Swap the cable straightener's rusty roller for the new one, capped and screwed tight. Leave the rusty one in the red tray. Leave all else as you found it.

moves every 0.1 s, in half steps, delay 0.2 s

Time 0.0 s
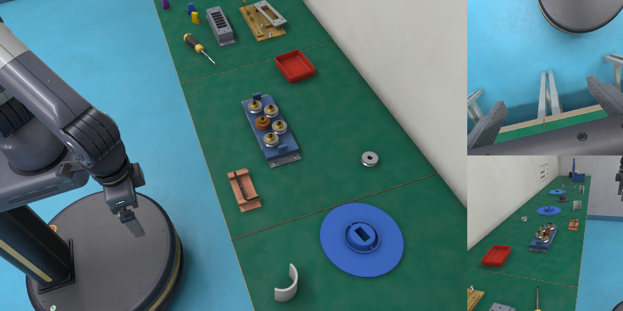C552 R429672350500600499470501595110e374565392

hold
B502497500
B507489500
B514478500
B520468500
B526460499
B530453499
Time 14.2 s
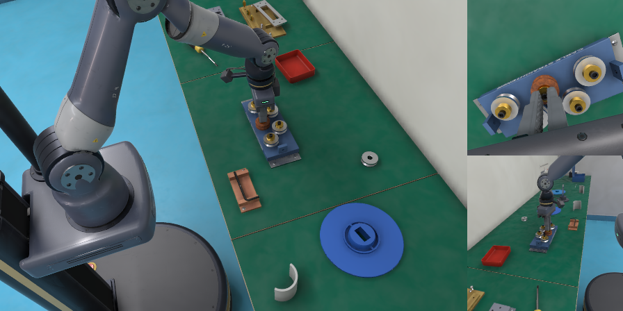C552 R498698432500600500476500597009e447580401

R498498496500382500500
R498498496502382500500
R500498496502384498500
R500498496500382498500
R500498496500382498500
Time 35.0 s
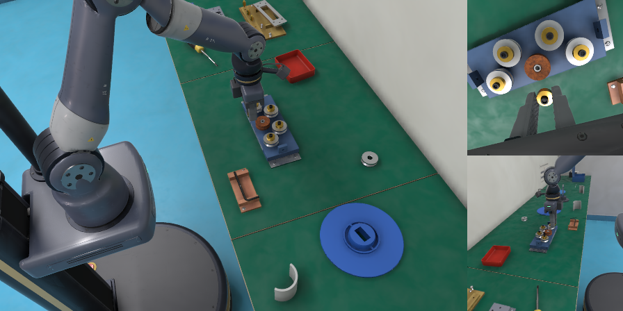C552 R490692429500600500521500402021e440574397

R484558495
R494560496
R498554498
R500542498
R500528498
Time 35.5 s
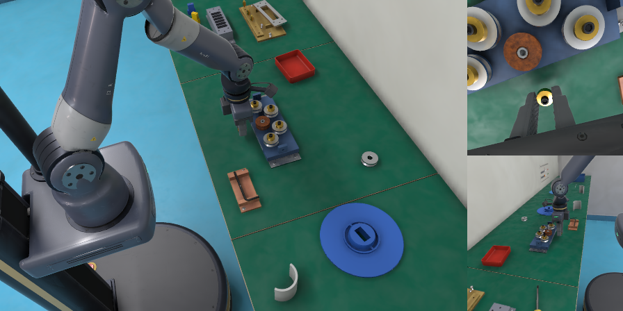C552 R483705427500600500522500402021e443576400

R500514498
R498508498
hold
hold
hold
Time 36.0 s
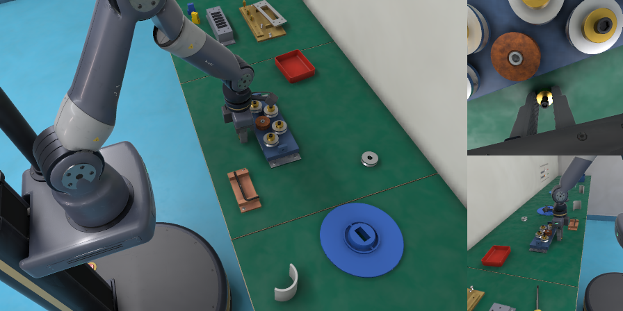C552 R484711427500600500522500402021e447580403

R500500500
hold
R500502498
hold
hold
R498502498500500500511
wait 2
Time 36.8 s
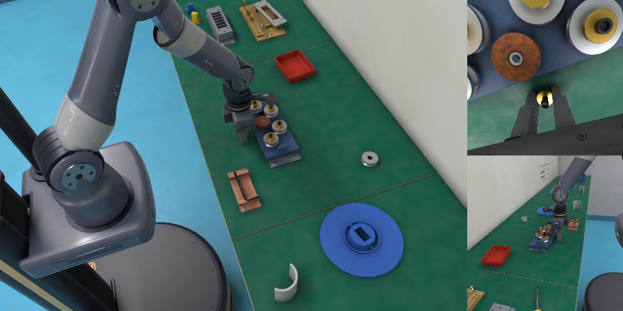C552 R484711428500600500522500402021e447581403

R500502498
hold
R500494498
R500482498
R500462498
R500444498
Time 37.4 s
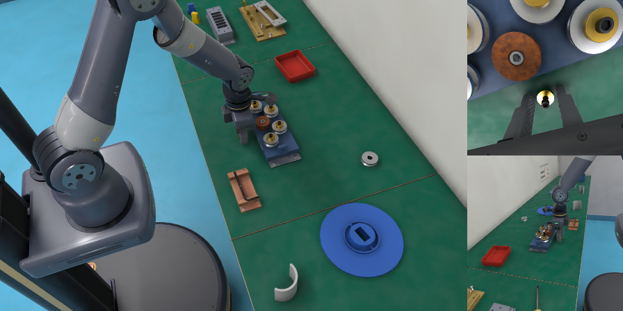C552 R484711428500600500522500402032e447580403

R504434500
R514434503500498500500
R533450511500494500500
R551472514500492500518
R555496517500492500500
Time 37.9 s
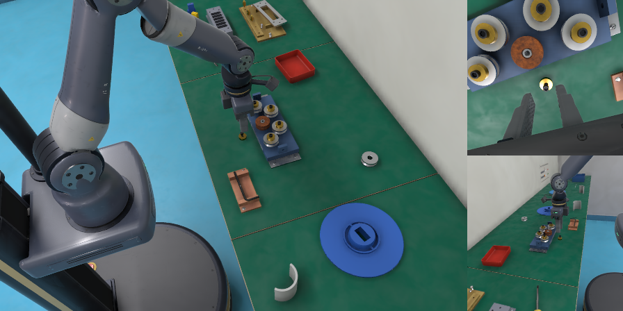C552 R485697428500600500522500403032e440574398

R551514514500494500500
R531530509500496500500
R514538503
R504536500
R500530498
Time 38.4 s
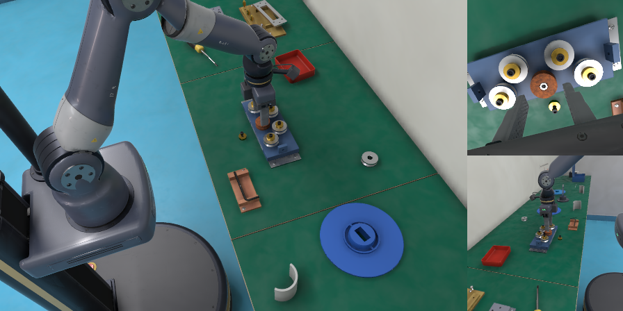C552 R498697432500600499528500404050e446579400

R500520498
R498512498
R498504500
hold
R498500498
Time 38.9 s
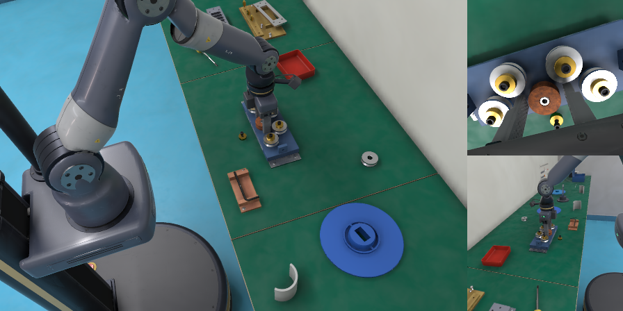C552 R498704432500600500528500404050e450583403

R500500498500500500460
R500498498500500500460
R498498498500500500460
R498498498502500500460
hold
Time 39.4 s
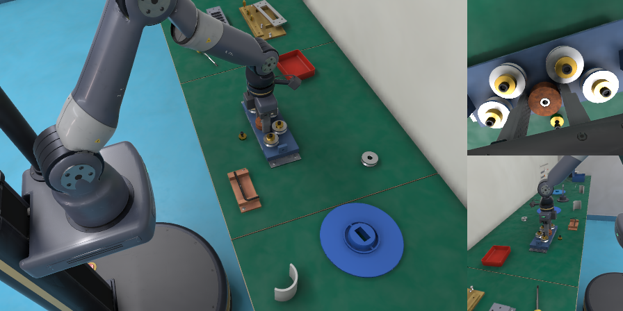C552 R498705432500600500528500404040e450583403

R498498498500500500500
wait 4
R498496498
R498494498
R498488498
R498482498
R498476498
R498468498
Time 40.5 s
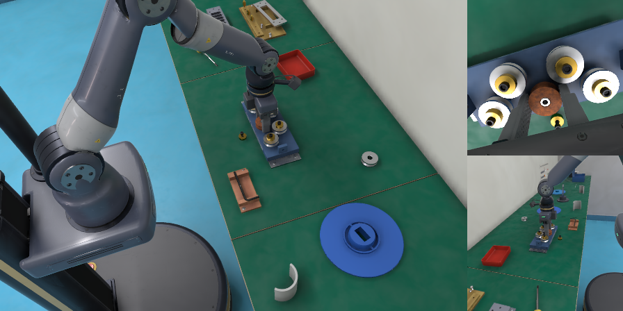C552 R498705432500600500528500404039e450583403

R500460498
R500456498
R500452498
R500436498
R500454498
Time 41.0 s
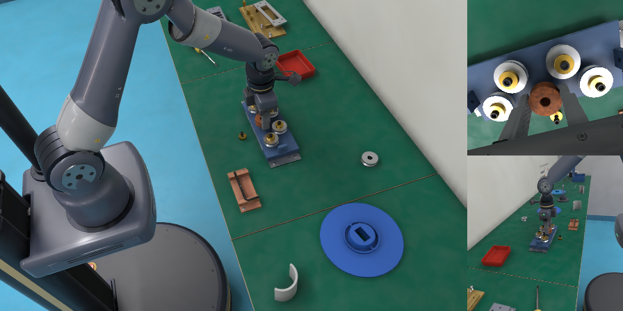C552 R498701432499600500528500404039e448581401

R500488500
hold
hold
hold
R505498512
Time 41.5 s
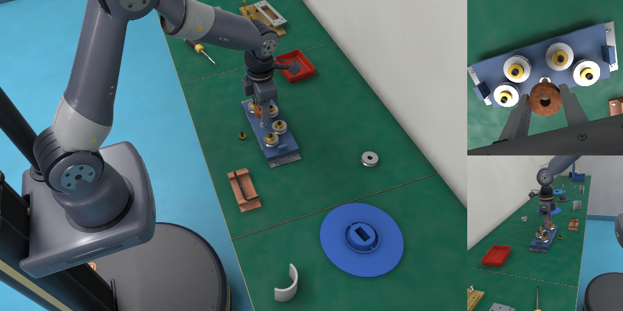C552 R498693432500600500528500404039e445577399

R515498533502498498500
R527500561502496498500
R535500581502496496500
R540502594504496496500
R542502598504494496500
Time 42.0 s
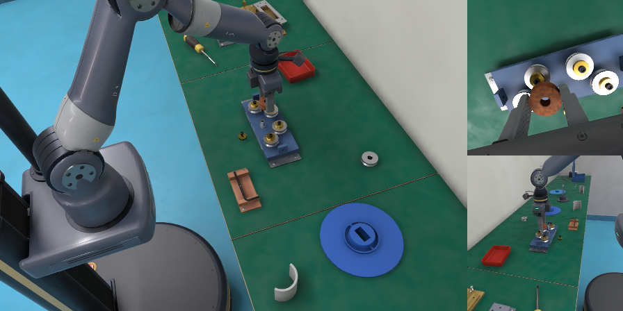C552 R503693442501600501530500405039e447580403

R544500598504494496500
R544500598504496494500
R544500600504496494500
R544500600504496496500
R544500596506496497500
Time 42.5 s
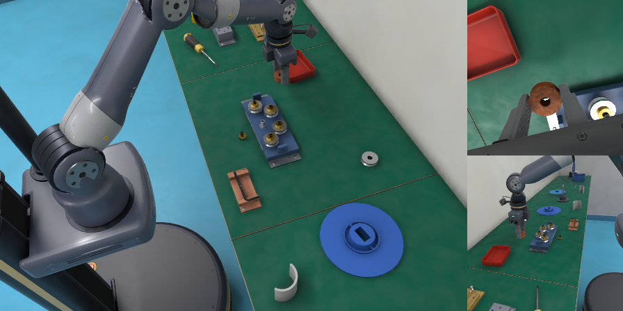C552 R515694469504600504534502406039e454595417

R541500588506496495500
R530498569504496496500
R520496544
R510494521502498498500
R502496504
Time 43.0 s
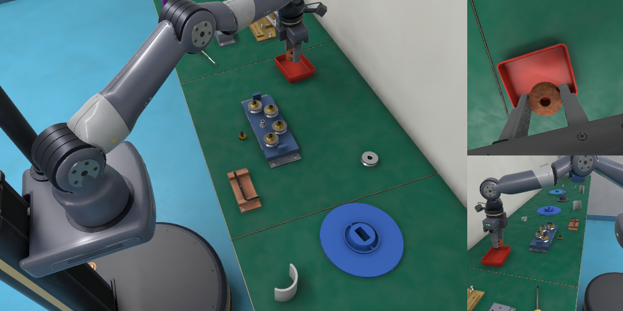C552 R525695492506600507538504407039e460620430

hold
hold
R500504498
R500516498
R498530498
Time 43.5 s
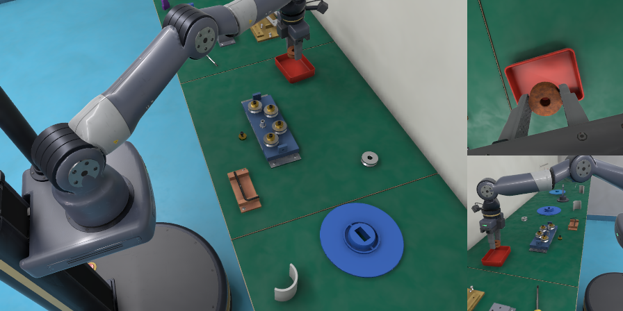C552 R526695493507599507538504408039e461625431

R498540498
R498546498
R498544496
R498532498
R498520498
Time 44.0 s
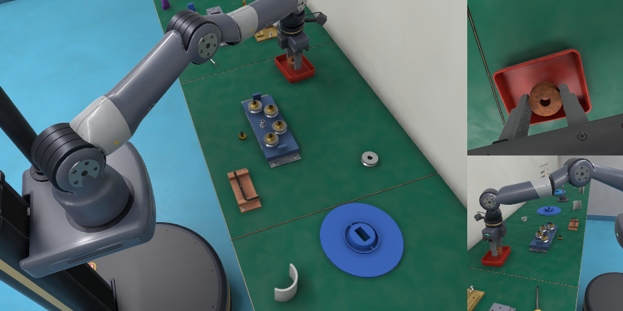C552 R526705493507599507538504408039e462629432

R500510498
R500504498
hold
hold
R498502498500500498510
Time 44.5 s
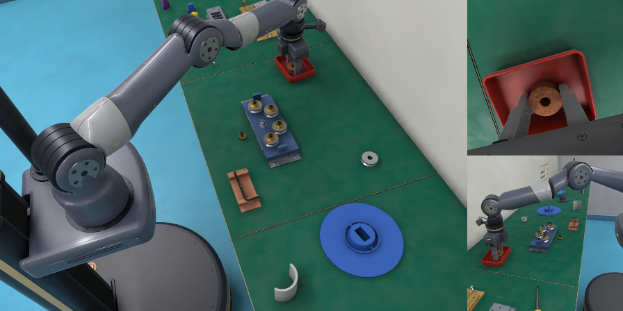C552 R526710493507599507538504408039e462632432

R498502498500500498508
hold
hold
R498496498
R498486498
R500468498
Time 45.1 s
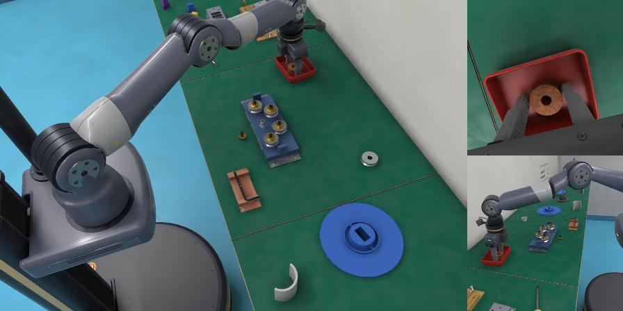C552 R526710493508599507538504408047e462631432

R500448498
R503440488500502500500
R508440475500506502500
R518452449500510502504
R529472424500516504500
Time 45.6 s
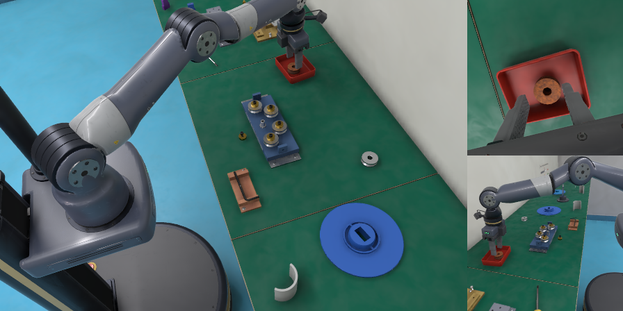C552 R526701493508599507538504408047e461626431

R538486405500520504500
R541496399498522504500
R543498393498522504500
R543498393498522504500
R541498395498522504500
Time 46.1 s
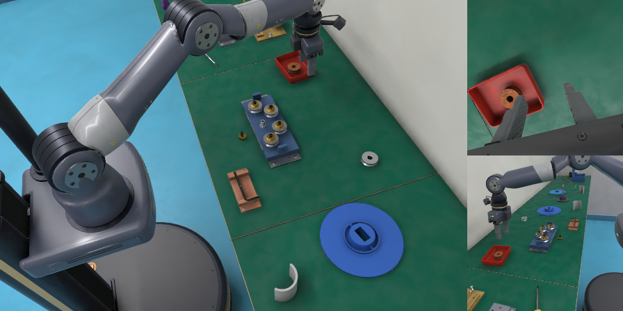C552 R535694473506600505523504403051e465615421

R541498397498522504500
R543498393498524502500
R541498397498522502500
R541498397498522504500
R543498397498522504500
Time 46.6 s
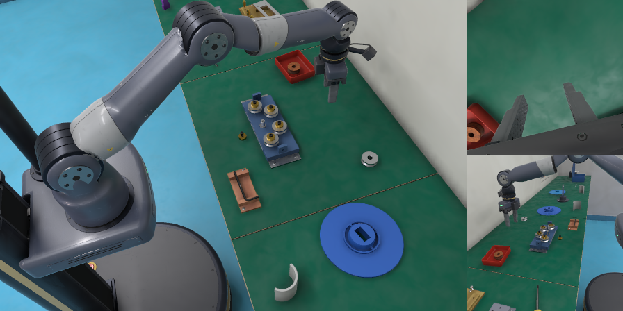C552 R546694444503600503502503400051e472610407

R543500395498522502500
R543502395498522502500
R538506405498516502500
R536516413498510502500
R528518430498506500500
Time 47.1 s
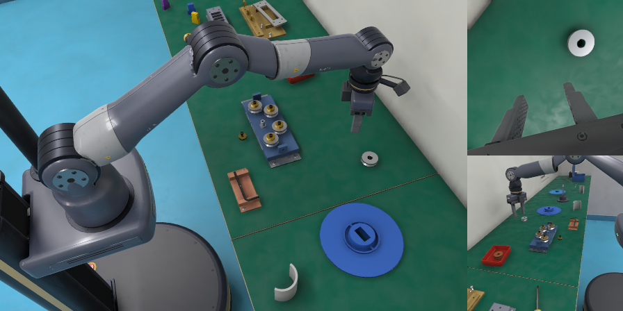C552 R558694416501600501481501402051e479614393

R518516453
R508508477
R503502490
hold
hold
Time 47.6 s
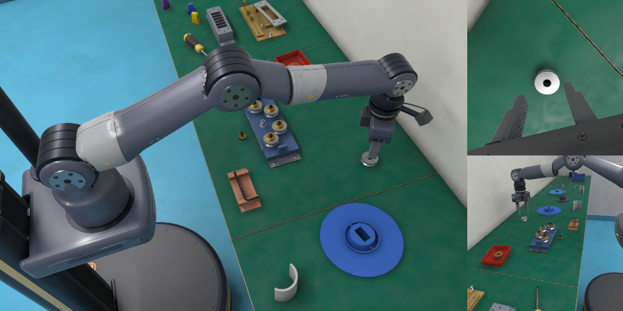C552 R565698400500600500476500403051e483621386

hold
hold
hold
R498498502
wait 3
R498508498
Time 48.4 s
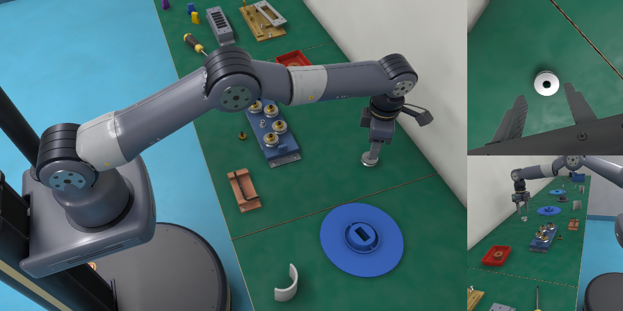C552 R565698400500600500476500403051e483621386

R496520498
R496532496
R498538496
R498538498
R498532498
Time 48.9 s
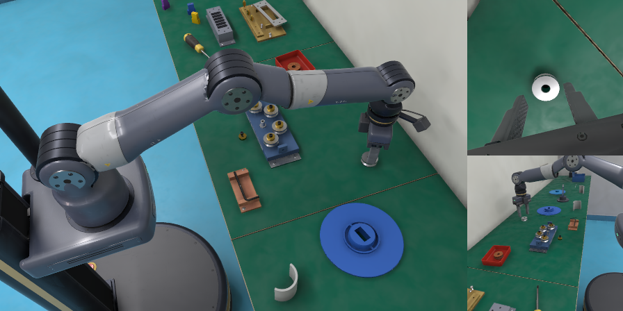C552 R564704400500600500476500403051e484622386

R498522498
R498514500
hold
R498500500
R500498498500500500494
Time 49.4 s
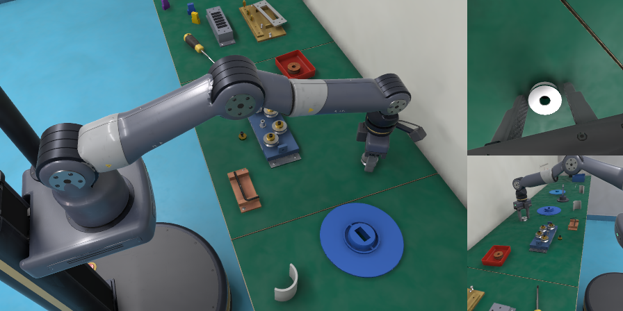C552 R564711399500600500476500403051e485626386

hold
R498498500500500500494
R498498500
R498498500500500500494
hold
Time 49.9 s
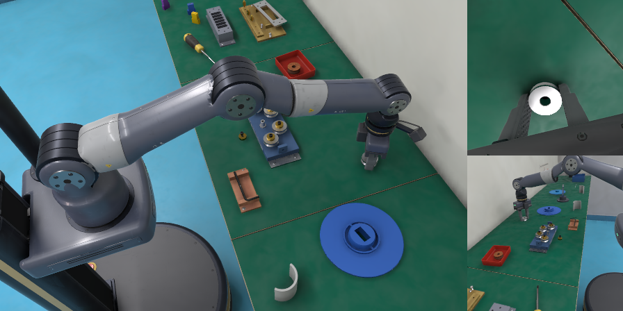C552 R564711399500600500476500403040e485626386

R498498498502500500494
hold
hold
hold
R498488500
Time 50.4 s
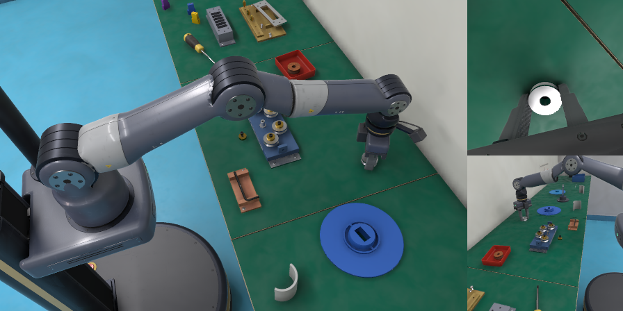C552 R564711399500600500476500403039e485626386

R498474500
R500452500
R498436500
R490432503500498500500
R477440508500496500500
R454460520500490500500
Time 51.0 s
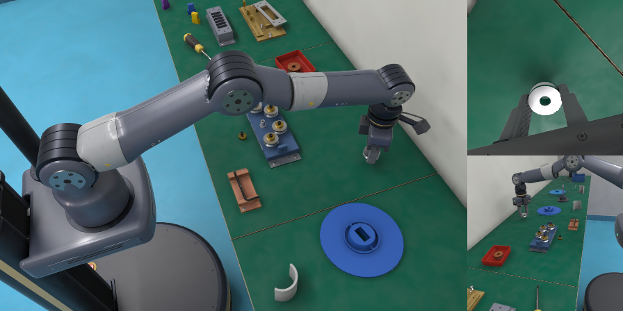C552 R564702399500600500476500403039e484622385

R431476532500484500500
R414488541500482500500
R404494544500478500500
R402498544500478500500
R400500546500478500500
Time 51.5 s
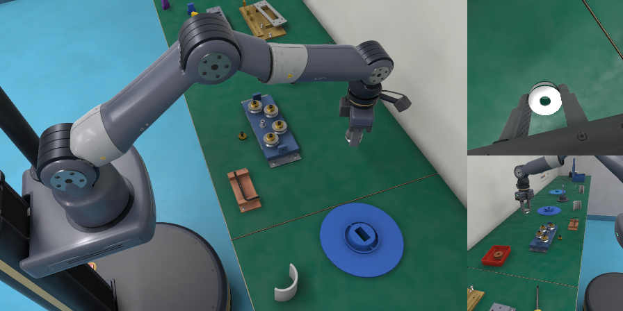C552 R551693406500600500486500401039e474602388

R402500546500478502500
R402498544500478502500
R402498544500478500500
R402498544500478500500
R406500542500478502500
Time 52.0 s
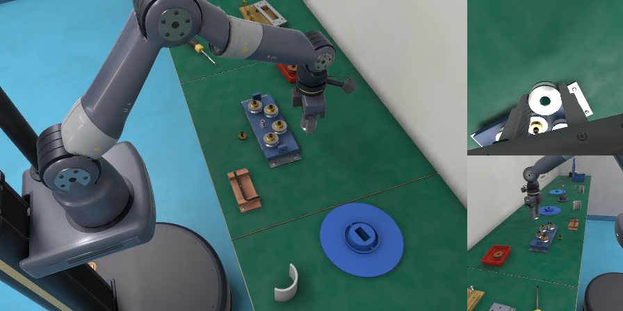C552 R525693419500600500508500400039e459587394

R412504541500480502500
R433512530502486500500
R452520520502490500500
R477520508500494500500
R492516501
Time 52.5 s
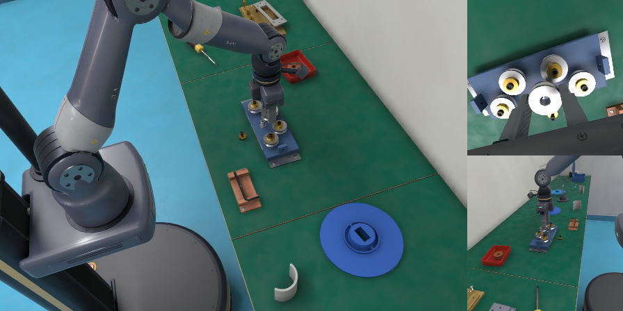C552 R501695431500600500526500403039e447579399

R498508498
R500502498
hold
hold
hold
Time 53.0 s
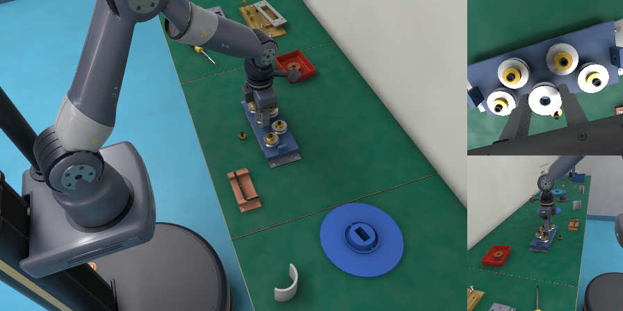C552 R498699432500600500529500404039e447580401

hold
hold
R500498498
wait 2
R498502498
R498506498
R498510498
R498512498
R498514498
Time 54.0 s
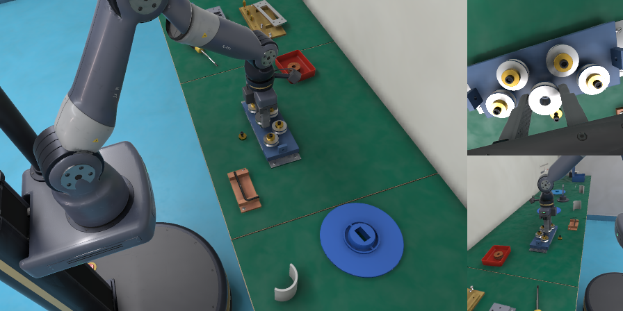C552 R498700432500600500529500404039e448580401

R498516498
R498514500
R498510500
R500504498
hold
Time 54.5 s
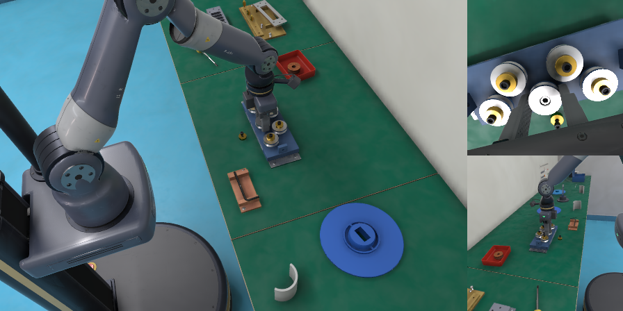C552 R498704432500600500529500404039e450582402

hold
R498502498500500500510
hold
hold
hold
R500494498
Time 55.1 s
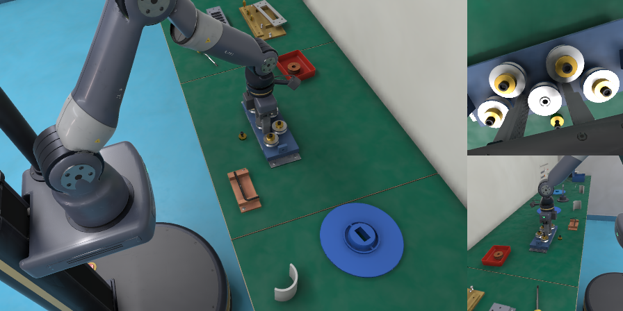C552 R498705432500600500529500404049e450583403

R500490498
R498478500
R498466500
R492458495
R479458490500502500500
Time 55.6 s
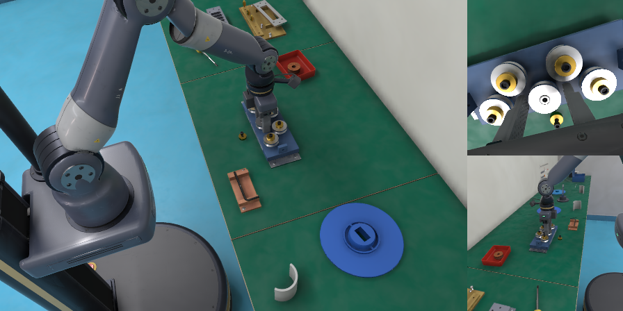C552 R498703432500600500529500404049e449582402

R461466487500504500483
R443484481500504500500
R442506479500504500500
R453526482500504500500
R473534490
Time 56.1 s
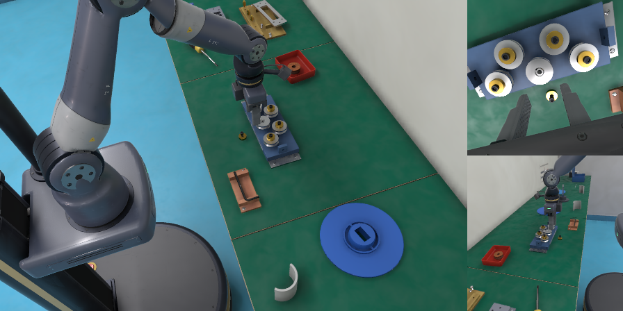C552 R492694430500600500527500404042e441574398

R488532495
R498520498
R500508498
hold
hold
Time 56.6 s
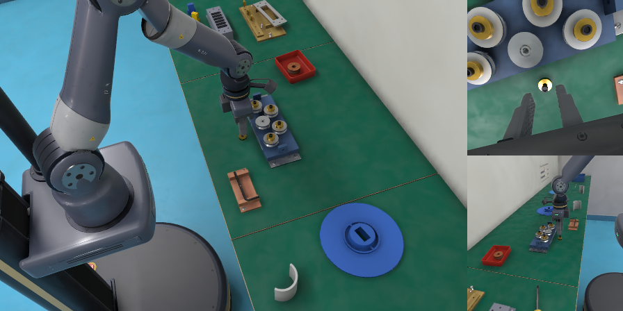C552 R484702427500600500525500403032e441575399

R498506498
R500514498
R500522498
R500526498
R498528498
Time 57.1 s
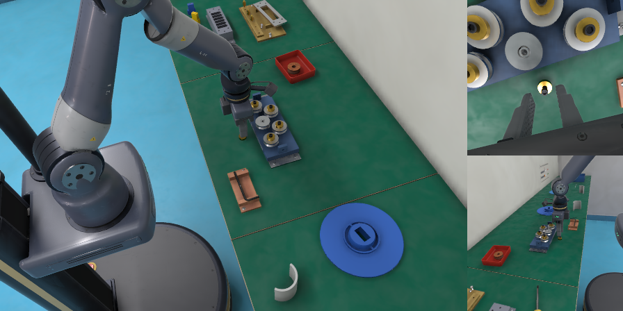C552 R484704427500600500525500403032e442576400

R498526498
R500518500
R500510500
hold
hold
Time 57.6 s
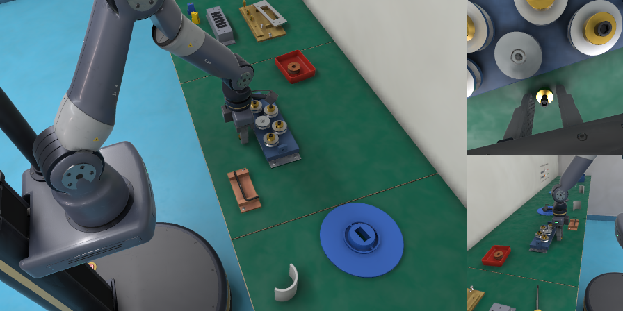C552 R484711427500600500525500403032e446580403

R498498498502500500495
hold
R500500498500500500495
R500500498500500500495
hold
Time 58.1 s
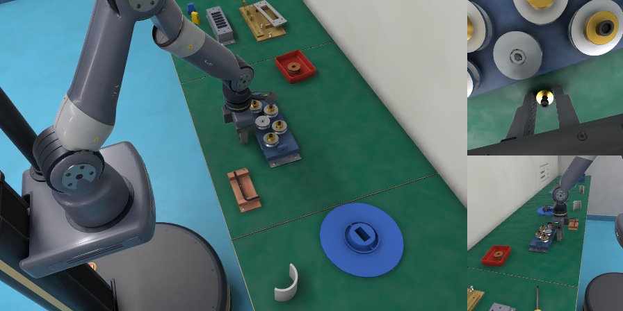C552 R484711427500600501525500403026e447580403

R498498498500500500495
hold
R500498498500500500495
hold
hold
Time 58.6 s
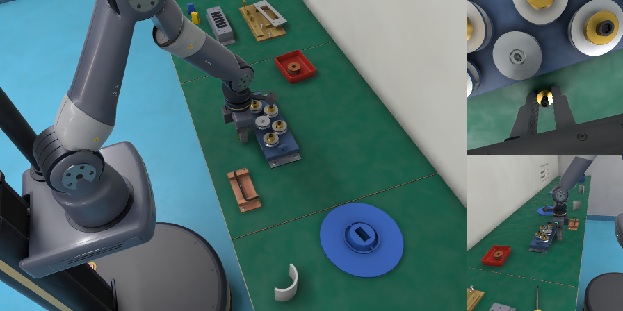C552 R484711427500600500525500403021e447580403

hold
R498492500
R498484500
R498466498
R500450498
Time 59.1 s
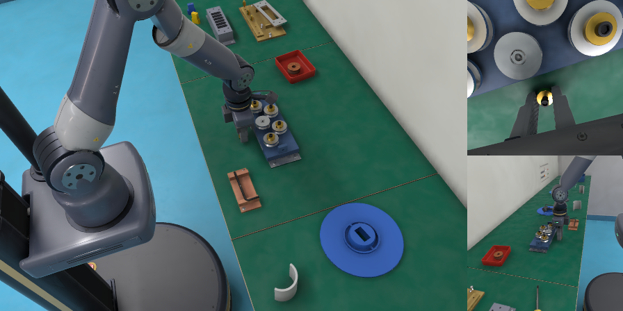C552 R484710427500600500525500403021e447580403

R504436500
R510434503
R527446508500496500500
R545470514500492500500
R549494514500492500500
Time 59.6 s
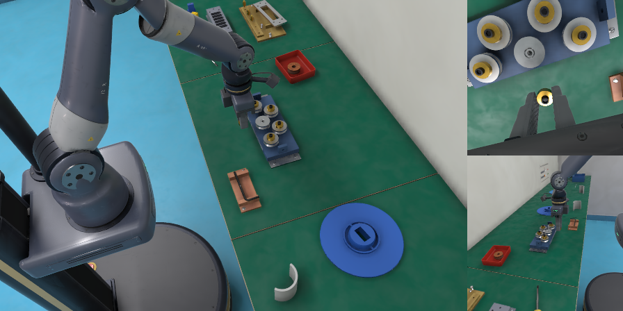C552 R486695428500600500525500403021e439573398

R541512512500494500500
R524518506
R508516503
R500508500
hold
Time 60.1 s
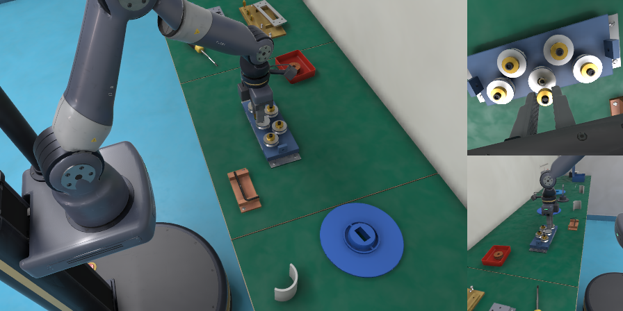C552 R496696431500600500530500405021e445577399

hold
hold
R498502498
R498506498
R500512498
R500514498
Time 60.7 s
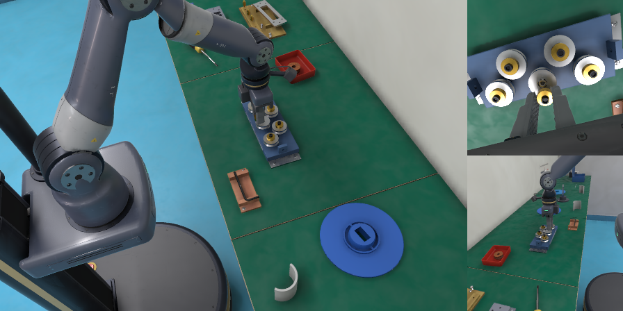C552 R496697431500600500530500405021e445578400

R500512498
R498510498
hold
hold
hold
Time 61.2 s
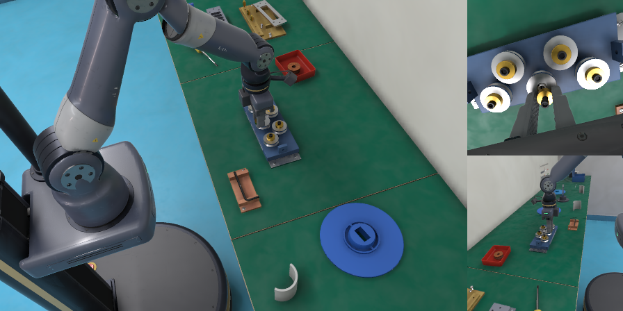C552 R496701431500600500530500405021e447579401

hold
R500500500500500500510
R500500500500500500506
hold
R498498498
R498494498
